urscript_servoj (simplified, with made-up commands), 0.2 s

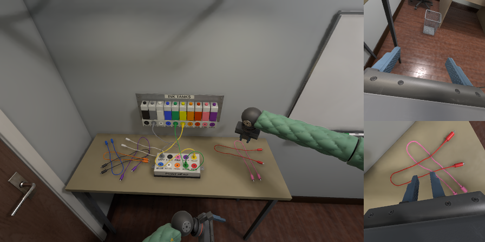R joints 60 50 -78 100 53 -78 78, 807 -309 986, 25 -13 -96, -44 -90 0, 26. L joints -3 18 -47 109 -123 51 -58, 403 -169 812, 0 -87 -50, -100 0 0, 99. Torso joints 905. Base. Camera 146 0 1673, 76 4 -65, 4 -100 0
right: servoj([1.0467, 0.8685, -1.3630, 1.7434, 0.9166, -1.3693, 1.3670])
right: rq_move(196)
left: servoj([-0.0582, 0.3215, -0.8152, 1.8966, -2.1501, 0.8851, -1.0057])
left: rq_move(24)
set_torso([0.905])
set_base([0.000, 0.000, 0.0000])

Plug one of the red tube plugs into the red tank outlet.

right: servoj([1.0244, 0.8530, -1.3540, 1.7071, 0.8158, -1.4219, 1.5798])
set_base([0.000, 0.000, -0.0004])
